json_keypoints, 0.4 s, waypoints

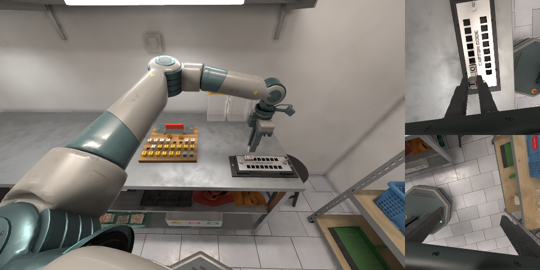R 338 -500 237, 0 0 -100, 0 -100 0, 128. L 607 3 110, -1 1 -100, -92 -40 0, 20. Base. Head 24 41. Camera 131 32 550, 69 31 -66, 41 -91 0
{"right": {"points": [338.4, -499.9, 357.1, 338.2, -425.9, 237.2, 338.2, -573.9, 237.1]}, "left": {"points": [608.1, 2.1, 229.8, 589.0, -4.7, 109.9, 625.5, 11.1, 109.8]}, "base": [0.0, 0.0, 0.000], "head": [0.420, 0.713]}

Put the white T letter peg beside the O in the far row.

{"right": {"points": [338.3, -499.5, 357.4, 338.2, -425.4, 237.5, 338.1, -573.4, 237.4]}, "left": {"points": [617.6, -33.3, 189.4, 608.9, -36.9, 69.4, 627.2, -29.0, 69.5]}, "base": [-0.1, 0.0, -0.001], "head": [0.417, 0.713]}
